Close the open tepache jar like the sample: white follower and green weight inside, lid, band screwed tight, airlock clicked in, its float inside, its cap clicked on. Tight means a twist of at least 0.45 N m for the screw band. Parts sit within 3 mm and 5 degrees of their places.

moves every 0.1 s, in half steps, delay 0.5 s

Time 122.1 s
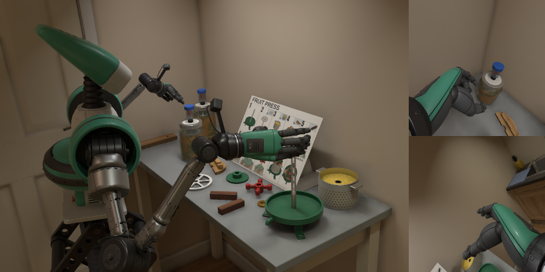C521 R544601509559515579580494441096t515488623i521606624m504606625r487607622l472604602e441660471 L460647748567573510514500401032t515486624i515421625m507456575r490460566l479461560e367657684

hold
hold
hold
hold
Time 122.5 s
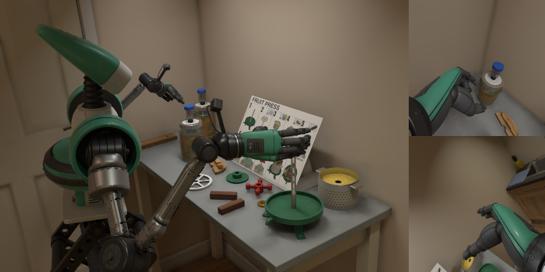C521 R544601509559515579580494441096t515488623i521606624m504606625r487607622l472604602e441660471 L460647748567573510514500401032t515486624i515421625m507456575r490460566l479461560e367657685

hold
hold
hold
hold
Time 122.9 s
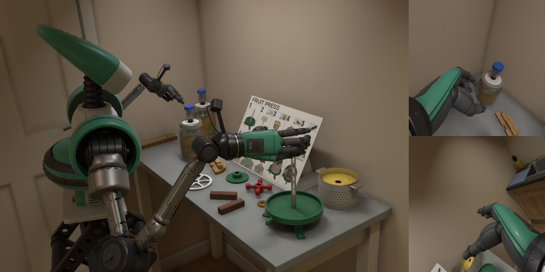C521 R544601509559515579580494441096t515488623i521606624m504606625r487607622l472604602e441660471 L460647748567573510514500401032t515486624i515421625m507456575r490460566l479461560e367657685

done
